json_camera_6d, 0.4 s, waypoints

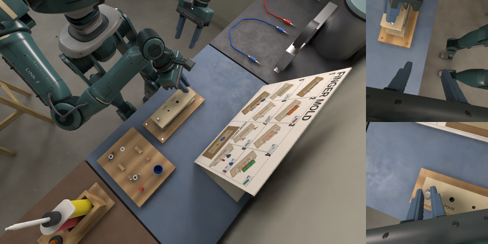R 9 -123 648, 45 38 81, -20 93 -32, 14. L 8 -293 661, -32 64 70, -74 -63 24, 56. Base. Camera 672, -2 -34 -94
{"right": {"position": [0.009, -0.123, 0.648], "rotation": [0.871, 0.014, -0.491, -0.196, 0.927, -0.321], "gripper": 0.014}, "left": {"position": [0.008, -0.293, 0.661], "rotation": [-0.591, 0.441, -0.676, -0.742, -0.625, 0.241], "gripper": 0.056}, "base": [0.000, 0.000, 0.000]}

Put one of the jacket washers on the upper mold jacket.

{"right": {"position": [0.017, -0.120, 0.652], "rotation": [0.871, 0.013, -0.492, -0.196, 0.927, -0.321], "gripper": 0.008}, "left": {"position": [0.008, -0.293, 0.661], "rotation": [-0.591, 0.440, -0.676, -0.742, -0.625, 0.241], "gripper": 0.056}, "base": [0.000, 0.000, 0.000]}
